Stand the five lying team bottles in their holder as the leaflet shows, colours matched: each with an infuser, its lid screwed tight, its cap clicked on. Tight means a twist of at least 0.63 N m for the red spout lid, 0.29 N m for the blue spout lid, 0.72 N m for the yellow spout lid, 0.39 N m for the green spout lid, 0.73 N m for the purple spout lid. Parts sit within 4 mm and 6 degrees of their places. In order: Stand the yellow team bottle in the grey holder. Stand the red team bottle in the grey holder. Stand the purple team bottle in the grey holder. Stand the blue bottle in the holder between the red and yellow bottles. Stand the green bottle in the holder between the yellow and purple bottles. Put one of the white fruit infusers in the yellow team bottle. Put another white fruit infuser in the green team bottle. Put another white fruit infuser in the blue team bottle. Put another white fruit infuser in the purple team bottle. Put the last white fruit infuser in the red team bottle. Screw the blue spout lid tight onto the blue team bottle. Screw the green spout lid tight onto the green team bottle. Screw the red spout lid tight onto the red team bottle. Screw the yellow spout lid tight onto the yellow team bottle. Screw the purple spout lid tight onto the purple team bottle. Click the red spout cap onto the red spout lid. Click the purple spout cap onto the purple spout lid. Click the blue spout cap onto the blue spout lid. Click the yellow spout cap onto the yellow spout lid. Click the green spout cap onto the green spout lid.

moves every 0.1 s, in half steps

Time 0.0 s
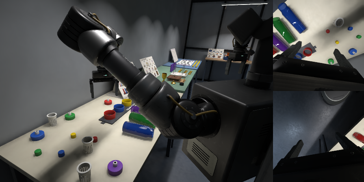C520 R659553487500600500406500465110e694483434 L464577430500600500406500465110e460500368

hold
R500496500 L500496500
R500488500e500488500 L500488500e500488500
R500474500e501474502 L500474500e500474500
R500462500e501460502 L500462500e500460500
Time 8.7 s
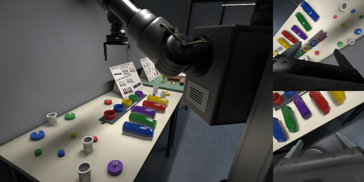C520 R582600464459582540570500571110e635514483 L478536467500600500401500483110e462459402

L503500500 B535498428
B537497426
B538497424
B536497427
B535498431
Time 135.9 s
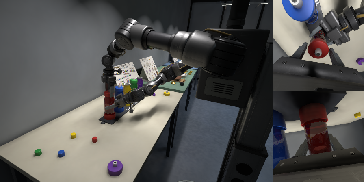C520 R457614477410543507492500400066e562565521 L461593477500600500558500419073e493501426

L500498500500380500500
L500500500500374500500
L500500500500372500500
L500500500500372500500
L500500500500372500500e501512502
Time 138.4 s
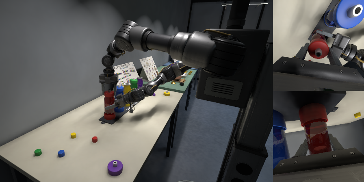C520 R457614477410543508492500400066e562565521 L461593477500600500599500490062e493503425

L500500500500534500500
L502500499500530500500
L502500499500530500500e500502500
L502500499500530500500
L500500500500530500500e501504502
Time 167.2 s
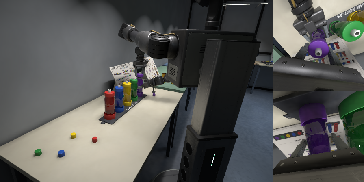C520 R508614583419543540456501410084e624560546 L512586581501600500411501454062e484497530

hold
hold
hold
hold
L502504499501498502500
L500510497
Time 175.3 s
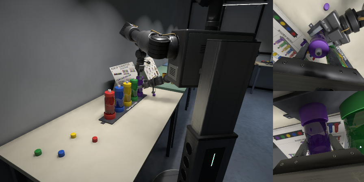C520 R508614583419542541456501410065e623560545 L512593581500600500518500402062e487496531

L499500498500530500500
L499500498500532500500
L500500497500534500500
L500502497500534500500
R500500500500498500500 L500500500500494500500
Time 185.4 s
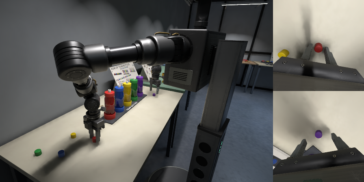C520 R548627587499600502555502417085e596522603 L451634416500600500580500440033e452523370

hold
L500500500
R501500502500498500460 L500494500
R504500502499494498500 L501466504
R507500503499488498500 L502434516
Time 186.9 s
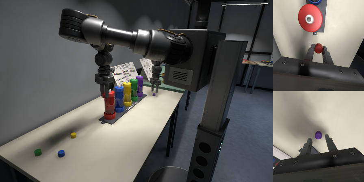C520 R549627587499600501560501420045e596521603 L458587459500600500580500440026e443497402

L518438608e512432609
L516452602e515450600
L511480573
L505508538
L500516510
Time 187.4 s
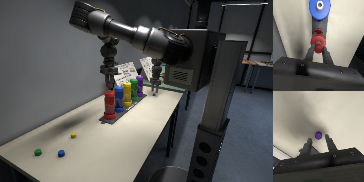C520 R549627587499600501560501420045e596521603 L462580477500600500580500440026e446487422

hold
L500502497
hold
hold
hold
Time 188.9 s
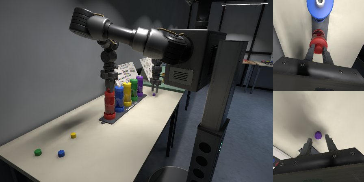C520 R549626587499600501560501420045e596521603 L461587477500600500579500439026e445493424

R498518501 L499506498
R498534501499498498500 L499500498499500498516
R498542501
R498538501498500501471
R500524500
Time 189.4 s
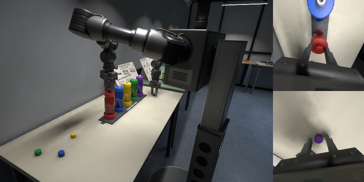C520 R549635587500600500560500420045e595526602 L461588477501600500579499439042e445493424

R502508499500500500500
R502500499
L500498500
hold
R498494501 L499496498
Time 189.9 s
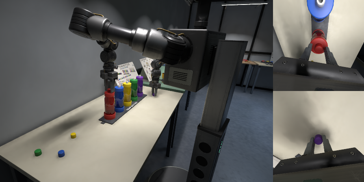C520 R549635587500600500561500420026e595527602 L461587477501600500579499439042e445492424

R497466500 L496476491
R490430497 L490460475500496500500
R474400494e487432502 L474484440500490500500
R456388490 L458526404500486500500
R445384488 L446554384500484500500
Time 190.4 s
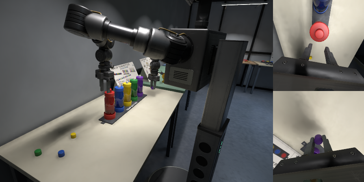C520 R543615586499600500560501420026e594516602 L455586464500600500583500445042e444492412

R439382487 L442560382500482500500e502542386
R440382489 L444558385500482500500e510540387
R444386491 L448554387498482501500e516538392
R444390491e458414469 L450554386498482501500
R436398489e452414461 L447556385501482502500e529554396
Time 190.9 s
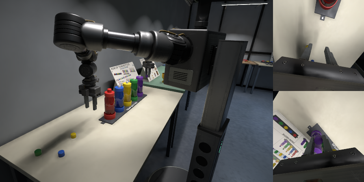C520 R528586584500600500561500420026e585497598 L441600435501600500591499459042e446502384

R418424485e435438453 L445558382500482500500e535554401
R406458482 L444558380500482500500e536546410
R426496486e451492469 L444556385498482501500e536542427
R462520495e462516481 L446556384498482501500
R491522501 L448554387500482503500
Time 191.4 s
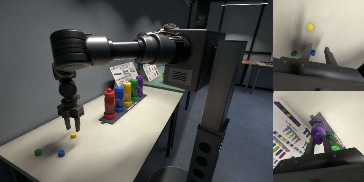C520 R512581581501600500561500420026e570490588 L427615405501600500596499473042e455514363

L452552392500482503500
R501500502 L461554412500486503500
R499500498 L472552441500492500500
L485534472500496500500
L494512495
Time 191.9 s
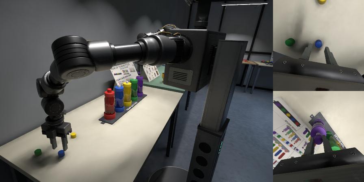C520 R512581581500600500561500420026e570491588 L419627389501600500598499482042e457519359

L500500503
hold
hold
hold
hold
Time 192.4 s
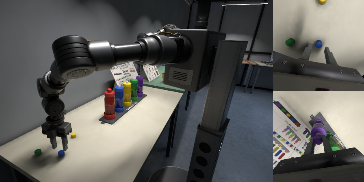C520 R512581581500600500561500420026e570491588 L419627389500600500598500482042e457519359

R498500501
hold
hold
hold
hold
R502510499
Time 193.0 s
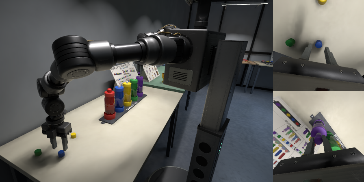C520 R512581581500600500561500420026e569491588 L419626389500600500598500482042e457519359

R502518499
R502526499
R500530500
R500530500
R500524500
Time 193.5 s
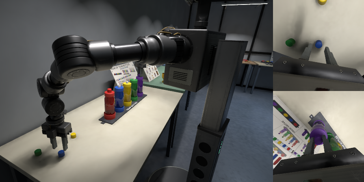C520 R512587581500600500560500420026e568495589 L419626389500600500598500482042e457519359

R502514499
hold
hold
hold
R500506500 L500518503
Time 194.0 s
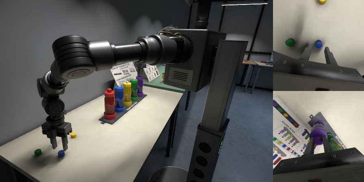C520 R512587581500600501560501420026e568495589 L419627389500600500598500482042e457519359

R500500500500502500516 L500534500
L500542500
L500538500501500502473
L500524500501500502500
L502508499
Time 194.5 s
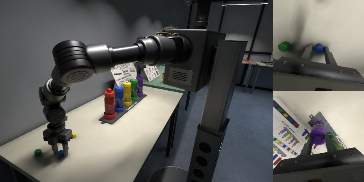C520 R512588581500600501560501420042e569495589 L419635389500600500598500482033e455522362

R503498500
hold
hold
R500494500 L501494502
R507472500500498500500 L503466508
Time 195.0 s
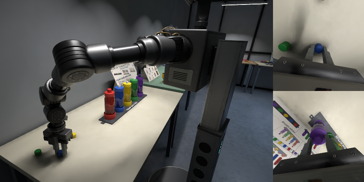C520 R512587581500600501560501420042e569495589 L419634389500600500598500482027e456522362

R520448500 L506434523
R558452502500496500500 L514420557
R596470503500492500500e584470538 L521420591
R620488505499490498500e603480544 L526424612
R625492506497490500500e611486541 L526424619
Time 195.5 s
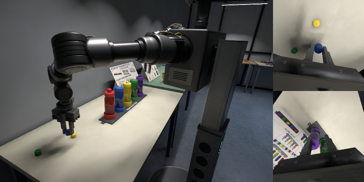C520 R531578581500600501564501423042e584488595 L424615408499600500598501482027e455516363

R627492505499490498500 L528428618
R624490502499490498500 L530430617
R612492501499492498500 L532432613e467466578
R593494502500494500500e587490511 L534432613e469456584
R567496504500494500500e561484503 L537434616e472444591
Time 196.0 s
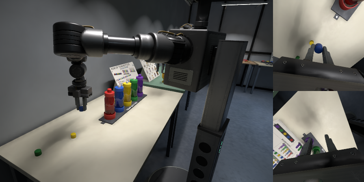C520 R558576582499600501570501428042e611487602 L432598436500600500598500482027e447508380

R543496501499496498500e538484498 L540434617e477442598
R519500499e516492498 L540438614e485436602
R506500498 L542440613e491440605
L548446611e498444607
L558454611e506446609
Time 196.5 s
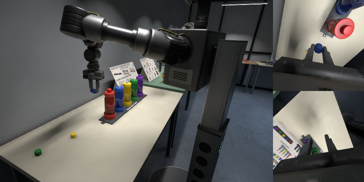C520 R562576582500600500570500429042e616485601 L443583465500600500598500482027e444494405

L568464609e511456608
L574472607e515470610
L582482604e519484612
R500500500 L586490603e524490613
L589496601e532494613
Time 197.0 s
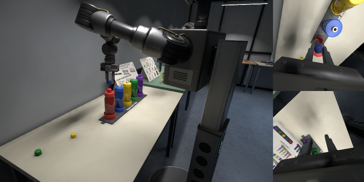C520 R562576582500600500570500429042e616485601 L463578491500600500598500482027e448486433

L588500595
L563512568
L532524534
L510522510
hold
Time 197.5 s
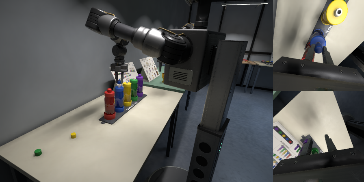C520 R562576582500600500570500429042e616485601 L474581503500600500598500482027e454488450

hold
hold
hold
hold
hold
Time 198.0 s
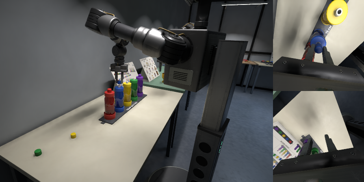C520 R562576582500600500570500429042e616485601 L474581503500600500598500482027e453488450

R500498500
hold
hold
hold
L500510500
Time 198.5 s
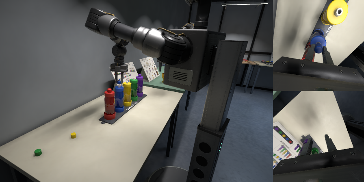C520 R563576582500600500570500429042e616485601 L474581503500600500598500482027e453488450

L499520498
L499528498
L500528500
L503528500
L503522500
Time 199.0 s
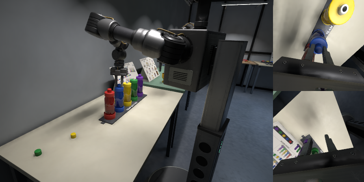C520 R562576582500600500570500429042e616485601 L474587503500600500598500482027e453493451

L500514500
hold
hold
hold
L500506500
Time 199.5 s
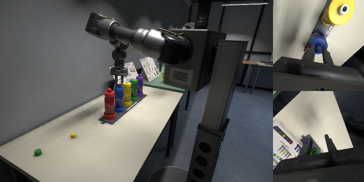C520 R563576582500600500570500429042e616485601 L474588503500600500598500482027e453493451

L500500500500500500515
hold
R500500500 L500498500
hold
L500494497
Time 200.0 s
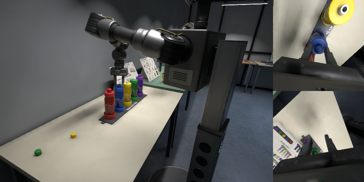C520 R563576582500600500570500429042e616485601 L474587503500600500598500482042e453493451

L493470493
L480446485
L444448464500498500500
L414470439500498500503e477478420
L395492423499496498500e474492408
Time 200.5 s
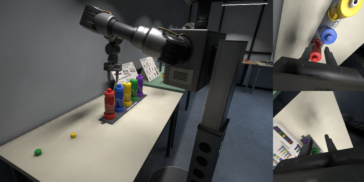C520 R563576582500600500570500429042e616485601 L462578494500600500599500483042e450487441

L395502418e476500409
L403518417500498500500
L415532416
L428552414498498501500
L435566409498496501500
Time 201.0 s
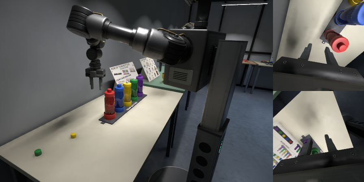C520 R563576582500600500570500429042e616485601 L440586473500600500599499485045e444491419

L441574407
L446576404500496500500
L452576399
L458576397501498502500e501556416
L465574397501498502500
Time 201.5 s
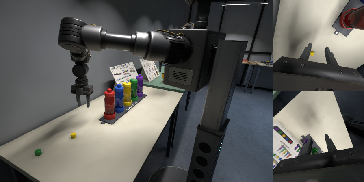C520 R562576582500600500570500429042e616485601 L427605449500600500599500487045e442504400

L470574393e512558420
L474574391500496500500e516554422
L476572394
L482568417
L489558444
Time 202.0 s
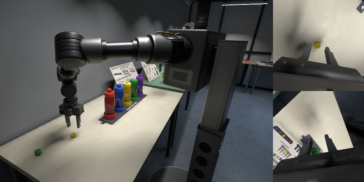C520 R562576582500600500570500429042e616485601 L421623425501600500599499489045e446517383

L496536474
hold
hold
hold
hold
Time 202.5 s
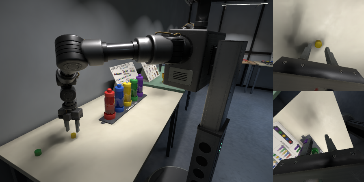C520 R563576582500600500570500429042e616485601 L420626423500600500599500489045e446519382

L500518500
L498534501
L498544501498498501500
L498538501500498503471
L502524499
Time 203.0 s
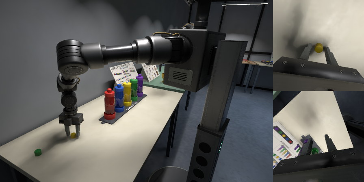C520 R562576582500600500570500429042e616485601 L420634423500600500599500490041e446523385

hold
hold
L500500500
hold
L500496503
L503466510
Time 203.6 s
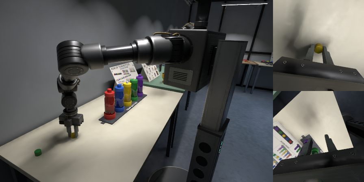C520 R562576582500600500570500429042e616485601 L420635423499600500599501490026e446524385

L506436523e504474485
L514422557e494472512
L521424591
L526428615
L529430619
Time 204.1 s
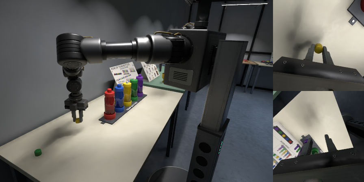C520 R563576582500600500570500429042e616485601 L424617439499600500599501490026e444517390

L534430616e485460585
L538430611e489454587
L541428608
L547430604
L553430605e505452585
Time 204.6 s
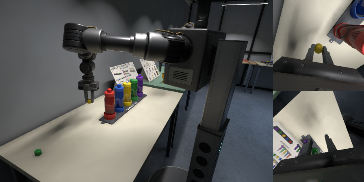C520 R563576582500600500570500429042e616485601 L434600467499600500600501490026e442507412

L559432603e512440592
L562432601e520434596
L567436600e524444591
L573446598e529454592
L577454597e538454598
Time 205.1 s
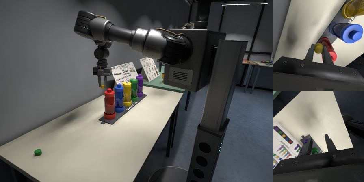C520 R563576582500600500570500429042e616485601 L450584492499600500600501490026e447493435

L582464597e543460597
L588474595e546476598
L595484594e548490594
L596492593
L598496592
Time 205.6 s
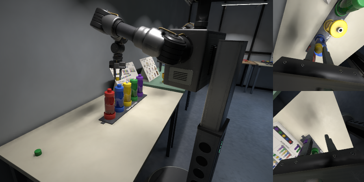C520 R563576582500600500570500429042e616485601 L472578516499600500600501490026e459487460

L595500587
L566512561
L535524532
L510522507
hold
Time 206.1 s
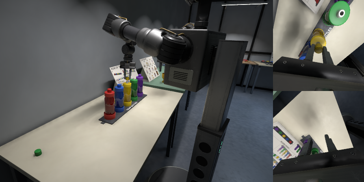C520 R563576582500600500570500429042e616485601 L487581529499600500600501490026e469491474

hold
L500498500
hold
L501504502
L500514500
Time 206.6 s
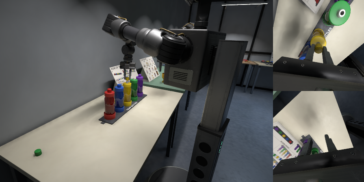C520 R563576582500600500570500429042e616485601 L487581529499600500599501490026e469491474

L499522498
L499528498502502499500
L500528500
L500526500
L500518500
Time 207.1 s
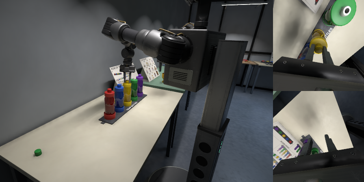C520 R563576582500600500570500429042e616485601 L487587529500600500599500489026e468495475

hold
hold
hold
L500506500
L500500500499500498516
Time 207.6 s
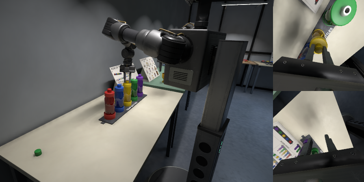C520 R563576582500600500570500429042e616485601 L487587529500600500599500489026e468495475

L500498500
hold
hold
L498494497
L492470489
